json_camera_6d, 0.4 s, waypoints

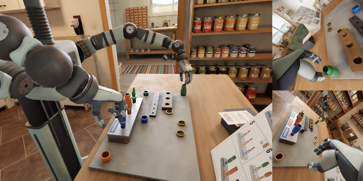R -66 77 397, 8 88 46, 74 -36 56, 34, tips 13 16 105, 20 62 105, 5 62 105, -8 34 56. L 273 -54 853, 8 89 45, -33 -40 85, 33, tips 13 -16 105, 20 -62 106, 5 -62 105, -8 -34 56. Base. Camera 460, -8 -89 -45
{"right": {"position": [-0.066, 0.077, 0.397], "rotation": [-0.663, -0.301, 0.685, 0.744, -0.360, 0.563], "gripper": 0.034, "thumb": [0.013, 0.016, 0.105], "index": [0.020, 0.062, 0.105], "middle": [0.005, 0.062, 0.105], "ring": [-0.008, 0.034, 0.056]}, "left": {"position": [0.273, -0.054, 0.853], "rotation": [-0.939, 0.219, -0.264, -0.333, -0.402, 0.853], "gripper": 0.033, "thumb": [0.013, -0.016, 0.105], "index": [0.020, -0.062, 0.106], "middle": [0.005, -0.062, 0.105], "ring": [-0.008, -0.034, 0.056]}, "base": [0.000, 0.000, 0.000]}

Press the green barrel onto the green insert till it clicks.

{"right": {"position": [-0.067, 0.077, 0.398], "rotation": [-0.664, -0.301, 0.685, 0.744, -0.360, 0.563], "gripper": 0.034, "thumb": [0.013, 0.016, 0.104], "index": [0.020, 0.062, 0.106], "middle": [0.005, 0.062, 0.106], "ring": [-0.008, 0.034, 0.056]}, "left": {"position": [0.273, -0.041, 0.862], "rotation": [-0.942, 0.214, -0.257, -0.325, -0.405, 0.855], "gripper": 0.033, "thumb": [0.012, -0.016, 0.105], "index": [0.020, -0.062, 0.106], "middle": [0.005, -0.062, 0.105], "ring": [-0.008, -0.034, 0.056]}, "base": [0.000, 0.000, 0.000]}
